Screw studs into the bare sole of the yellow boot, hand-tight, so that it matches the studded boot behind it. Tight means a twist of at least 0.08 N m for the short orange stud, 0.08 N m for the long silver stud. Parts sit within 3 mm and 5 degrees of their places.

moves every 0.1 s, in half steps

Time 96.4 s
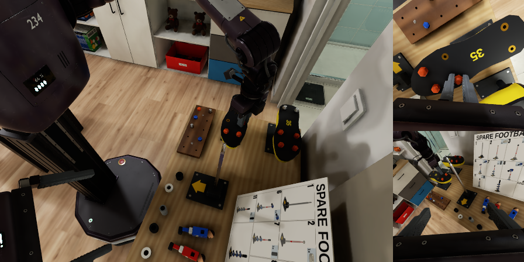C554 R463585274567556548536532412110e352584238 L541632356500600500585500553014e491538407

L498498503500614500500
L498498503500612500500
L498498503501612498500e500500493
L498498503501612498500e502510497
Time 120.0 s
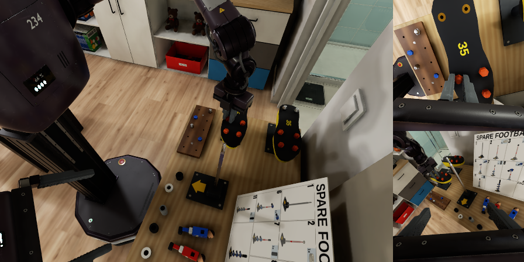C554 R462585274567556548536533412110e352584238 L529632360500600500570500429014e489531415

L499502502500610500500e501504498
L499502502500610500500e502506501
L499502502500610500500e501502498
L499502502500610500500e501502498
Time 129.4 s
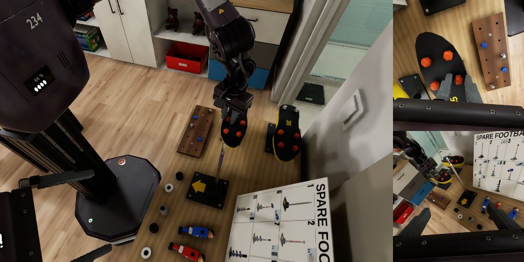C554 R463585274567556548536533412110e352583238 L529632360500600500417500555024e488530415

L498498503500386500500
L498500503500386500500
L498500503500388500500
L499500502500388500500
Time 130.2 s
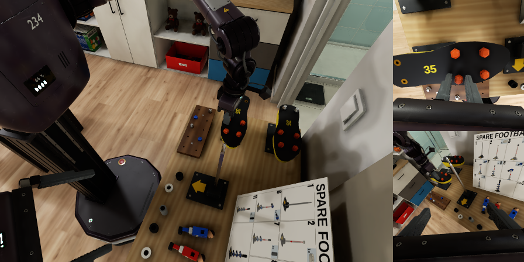C554 R463585274567556548536533412110e352584238 L529632360500600500461500408024e490539419

L498500503500388500500
L499498502500388500500e501498491
L499500502499386502500
L499498502500388500500e501498496
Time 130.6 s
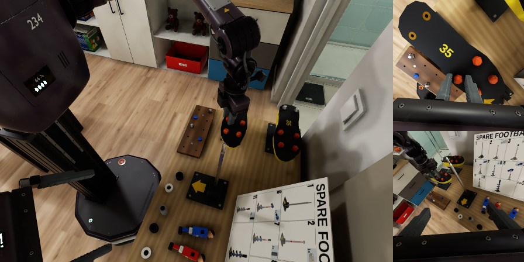C554 R463585274567556548536533412110e352584238 L529632360500600500545500411024e490540419

L498500503500388500500
L499496502498386499500e501498496
L498500503500386500500
L499498502500388500500e501498491
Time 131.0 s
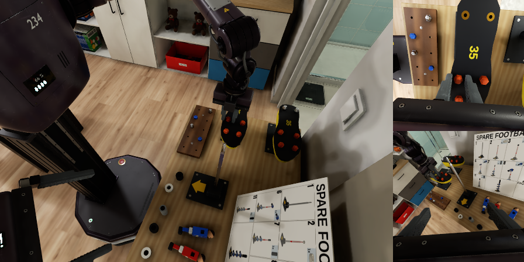C554 R463585274567556548536533412110e352584238 L529632360500600500597500477024e490540419

L496500502499388502500
L497498500500386500500e500496497
L498500503500386500500e500494493
L499498502498388499500e501498496
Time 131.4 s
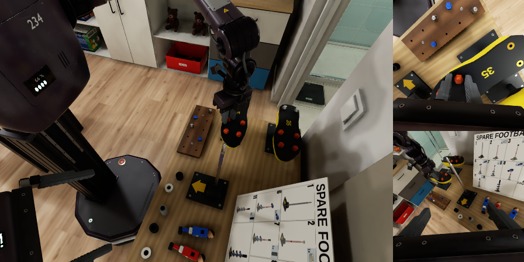C554 R463585274567556548536533412110e352584238 L529632360500600500580500560024e490539418

L498500503500396500485
L498498503500436500500
L498498503500478500500
hold
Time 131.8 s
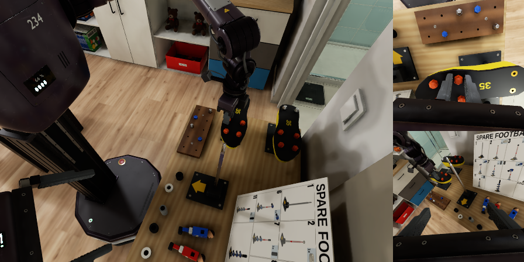C554 R463585274567556548536533412110e352584238 L529632360500600500551500586016e490540419

L499500502
hold
L499500502498508499500
L499500502500548500494e498486496
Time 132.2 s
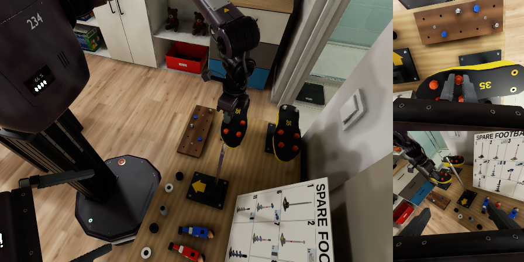C554 R463585274567556548536533412110e352584238 L529632360501600500557500582015e490540419

L499500502500592500500
L499500502500608500500
L499500502500612500500e498476486
L499500502500612500500
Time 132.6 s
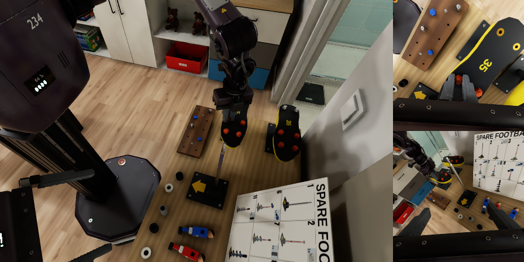C554 R463585274567556548536532412110e352584238 L529632360500600500599500513014e489535417

L499500502500612500500
L497500500500612500500
L497500500500612500500e499490492
L497500500500614500500e501502496
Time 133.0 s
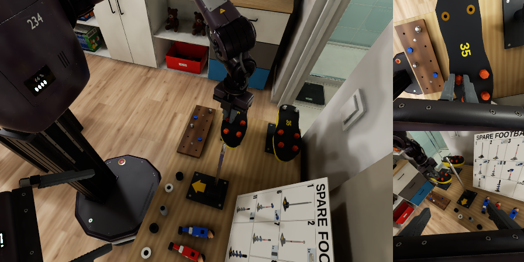C554 R463585274567556548536533412110e352584238 L529632360500600500574500433014e489531415

L497500500501612498500
L496500502501612498500e502502494
L496500502500612500500e503508500
L496500502500612500500e502504497
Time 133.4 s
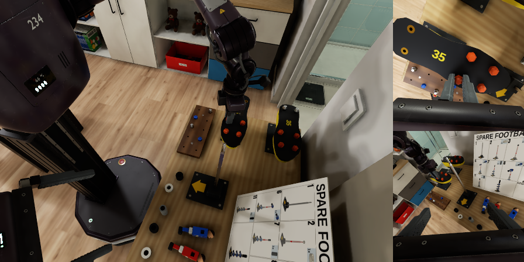C554 R463585274567556548536533412110e352584238 L529632360501600500497500400014e489531415

L496500502500612500500e502504497
L496500502500612500500e502506497
L496500502500612500500e501502496
L498500503500612500500e502506497
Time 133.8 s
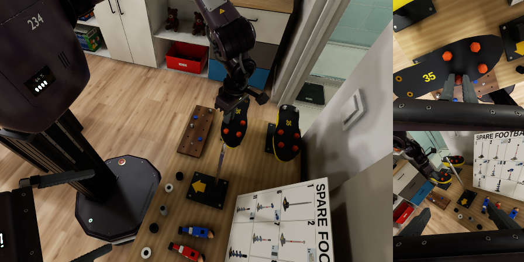C554 R463585274567556548536533412110e352584238 L529632359501600500422500438014e489531415

L498500503500614500500
L498500503500612500500e502502494
L498500503501612498500e502506497
L498500503501612498500e501500496
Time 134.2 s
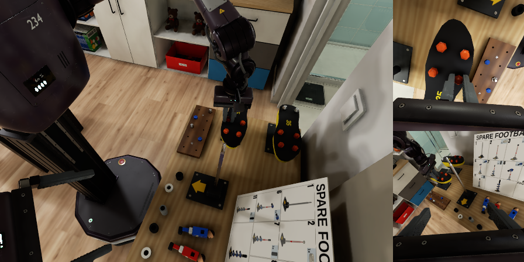C554 R463585274567556548536533412110e352584238 L529632359501600499402501520014e489531416

L498500503502612501500
L498500503502612501500
L499500504501606498510
L499498504500566500500
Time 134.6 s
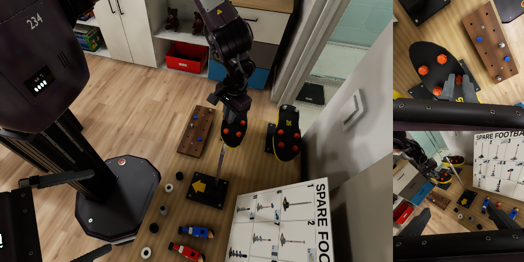C554 R462585274567556548536533412110e352584238 L529632360500600500445500584014e488527413

hold
hold
hold
hold
hold
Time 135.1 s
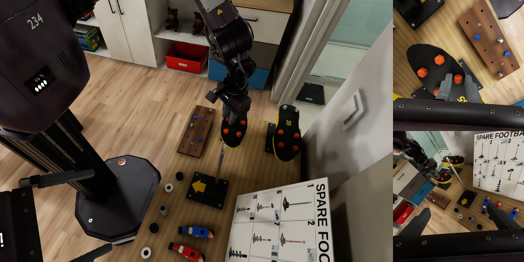C554 R463585274567556548536532412110e352584238 L529632360500600500448500586024e488527413

hold
L499500502
hold
hold
L498498503500452500500
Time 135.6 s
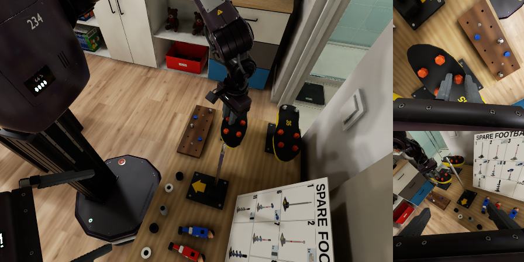C554 R463585274567556548536533412110e352584238 L529632360500600500444500583024e488527413

L496498502500404500500
L499498502500388500500
L500500503500388500500
L499500502498388499500
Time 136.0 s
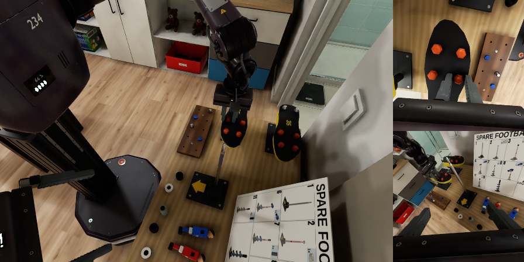C554 R463585274567556548536533412110e352584238 L529632360500600500401500512024e489533416

L496498502498388499500
L498498503500386500500
L499500502500386500500
L499500502500388500500e503516500
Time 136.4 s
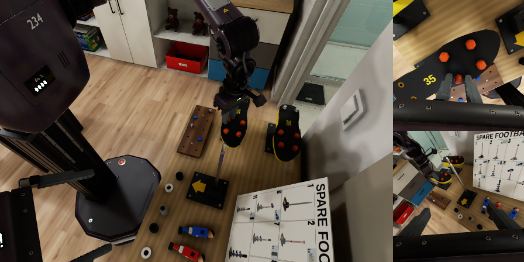C554 R463585274567556548536533412110e352584238 L529632360500600500427500431024e490539418

L499498502500388500500e501500496
L499498502500388500500
L496498502500388500500e501500496
L498500503500388500500
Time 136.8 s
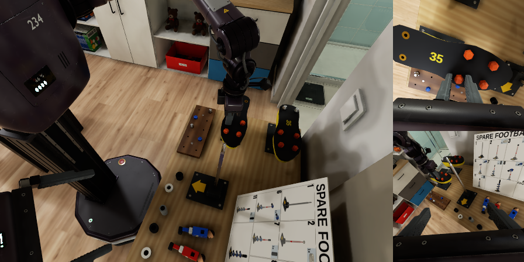C554 R463585274567556548536533412110e352584238 L529632360500600500505500400024e490539418

L499498502498386499500e501498496
L498500503500386500500
L499498502500386500500e501498496
L496500502499386502500e500494497
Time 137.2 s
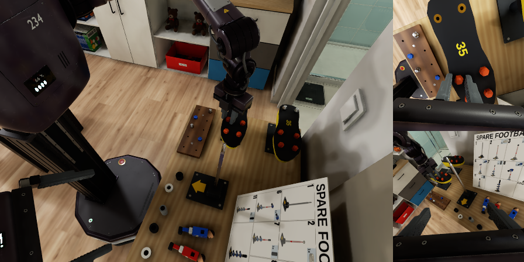C554 R463585274567556548536532412110e352584238 L529632360500600500580500440024e490539418

L497498500498388499500e501498496
L499500502500388500500e501500496
L499498502500388500500e501500496
L499498502500386500500e501504498
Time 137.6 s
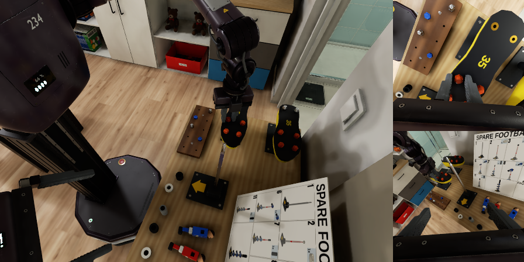C554 R463585274567556548536533412110e352584238 L529632359501600500597499523024e490539418

L498500503500388500500e501504498
L498500503499388502500e501500496
L499498502499394502485e501500496
L499498502500436500500
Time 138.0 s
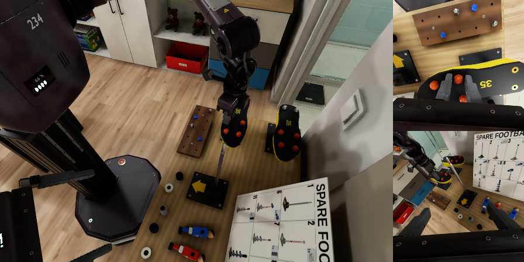C554 R463585274567556548536533412110e352584238 L529632360500600500552500586024e490539418

L498500503500478500500
hold
hold
hold
L498500503500510500494
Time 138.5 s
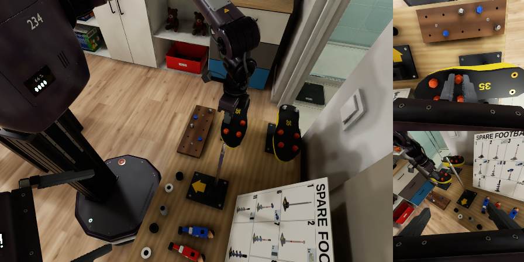C554 R463585274567556548536533412110e352584238 L529632360500600500548500588015e490539418

L498500503500550500500
L498500503500592500500e498480489
L498500503501608498500
L498500503501612498500
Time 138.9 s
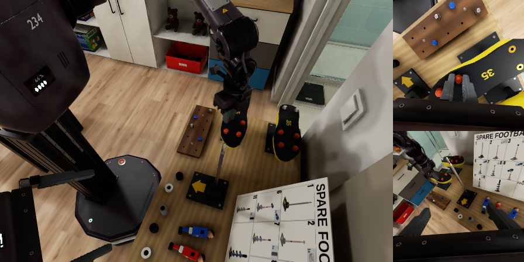C554 R463585274567556548536533412110e352584238 L529632360500600500589500546014e489536417

L498500503500614500500e496474485
L498500503500614500500
L498500503501614498500e499490492
L498500503501614498500e502502494
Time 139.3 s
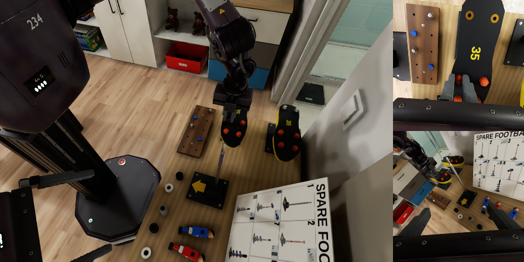C554 R463585274567556548536533412110e352584238 L529632360500600500592500462014e489531415

L498500503500614500500e502504497
L498500503500612500500e502506497
L498500503500612500500e502504494
L498498503500614500500e501500496
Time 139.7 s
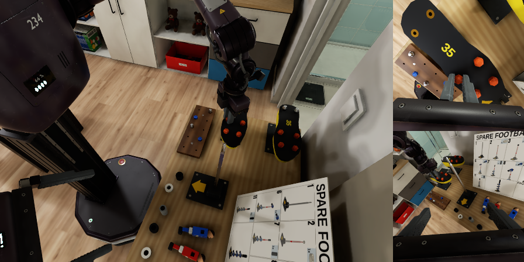C554 R463585274567556548536533412110e352584238 L529632360500600500530500405014e489532415

L498500503500614500500e502502494
L498500503500614500500e501500496
L498498503500612500500e502506497
L498498503500612500500e502506497
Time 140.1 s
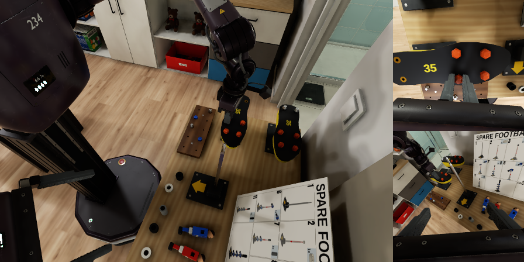C554 R463585274567556548536533412110e352584238 L529632360500600500446500416014e489532415

L498498503500612500500
L498500503500614500500e501500496
L498498503500614500500e503510500
L498498503500614500500e502504497
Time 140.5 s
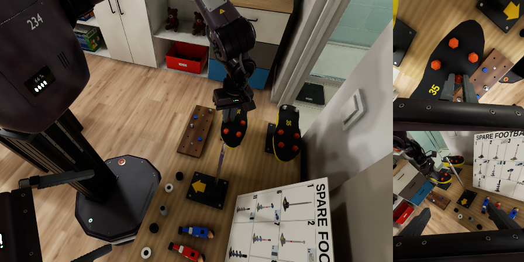C554 R463585274567556548536533412110e352584238 L529632360500600500401500488014e489532416

L498498503500612500500e502502494
L498500503500612500500
L498500503500614500500
L498500503501606498510
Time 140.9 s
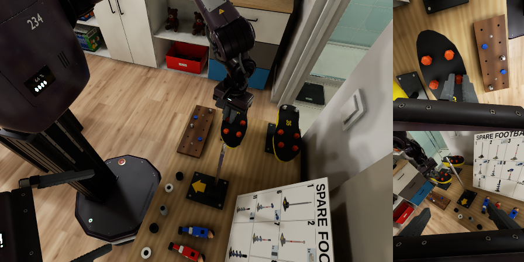C554 R462585274567556548536533412110e352584238 L529632360500600500427500568014e488529414

L498498503500564500500
L498498503500522500500
L499498502
hold
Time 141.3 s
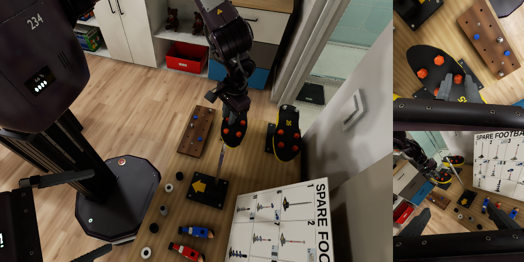C554 R463585274567556548536533412110e352584238 L529632360500600500450501587024e488527413

hold
L499500502500450500500
L499498502500402500500
L499498502500388500500
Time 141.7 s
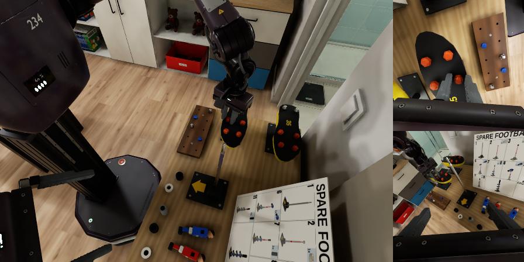C554 R463585274567556548536533412110e352584238 L529632360500600500416500554024e488530415

L498498503500388500500
L498500503500388500500
L499500502500386500500
L499498502498388499500
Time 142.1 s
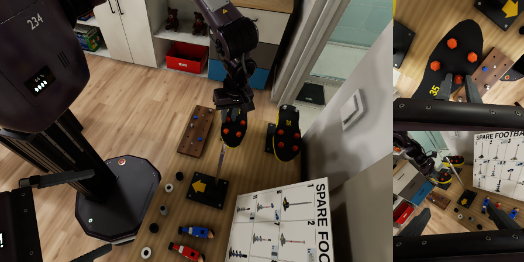C554 R463585274567556548536533412110e352584238 L529632360500600500405500470024e490536417

L498498503498388499500
L498500503500388500500e502510501
L499500502500386500500e502502494
L499498502500386500500e500494493
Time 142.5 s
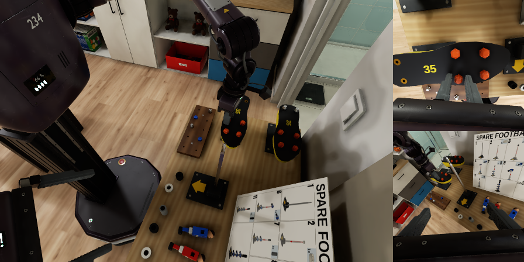C554 R463585274567556548536532412110e352584238 L529632360500600500462500407024e490539418

L498500503500388500500
L497498500500388500500e501500496
L498500503500386500500
L499498502498388499500e500500500
